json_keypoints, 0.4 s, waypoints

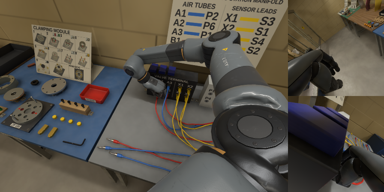R 485 -396 59, 2 -14 -99, -81 -58 6, 7, tips 16 35 123, 24 58 125, 6 59 124, -13 42 58. L 246 524 510, 0 1 -100, -68 -73 -1, 22, tips 16 -28 124, 25 -66 124, 6 -66 124, -13 -40 66. Base. Head -35 48. Camera 115 -45 609, 55 -38 -74, -57 -82 0
{"right": {"points": [481.9, -378.8, 177.5, 495.7, -387.8, 57.9, 473.7, -403.5, 59.6], "thumb": [15.9, 35.0, 123.4], "index": [24.5, 57.9, 125.2], "middle": [5.6, 59.4, 124.2], "ring": [-13.5, 42.4, 57.7]}, "left": {"points": [245.8, 522.5, 629.6, 232.0, 508.6, 509.3, 260.6, 539.2, 509.8], "thumb": [16.3, -27.7, 123.6], "index": [25.3, -66.1, 124.4], "middle": [5.6, -66.2, 124.5], "ring": [-13.1, -40.2, 66.3]}, "base": [0.0, 0.0, 0.000], "head": [-0.610, 0.839]}

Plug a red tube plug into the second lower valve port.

{"right": {"points": [478.0, -376.5, 173.2, 497.2, -380.3, 53.0, 463.1, -405.2, 55.7], "thumb": [16.9, 27.4, 123.2], "index": [25.6, 65.9, 124.5], "middle": [5.6, 66.4, 124.2], "ring": [-13.4, 40.5, 66.7]}, "left": {"points": [245.9, 522.2, 629.9, 231.9, 508.4, 509.7, 260.8, 539.1, 510.2], "thumb": [16.4, -27.5, 123.6], "index": [24.8, -66.3, 124.5], "middle": [5.6, -65.9, 124.6], "ring": [-13.1, -39.9, 65.5]}}
